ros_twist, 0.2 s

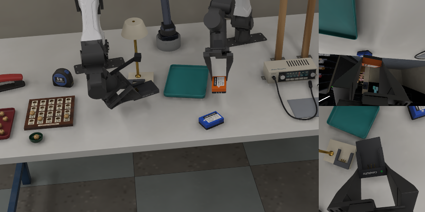R 391 -227 80, -13 51 -85, 98 20 -3, 65. L 411 70 83, 65 -20 -73, 35 93 5, 48. Camera 1859 -479 1105, -79 18 -59, 26 97 -5

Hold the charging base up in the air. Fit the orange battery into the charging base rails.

right_twist: {linear: {x: -0.024, y: 0.114, z: 0.059}, angular: {x: 0.00, y: -0.07, z: 0.14}}
right_gripper: {position: 0.055}
left_twist: {linear: {x: -0.078, y: -0.132, z: 0.052}, angular: {x: -0.03, y: 0.23, z: -1.04}}
left_gripper: {position: 0.038}
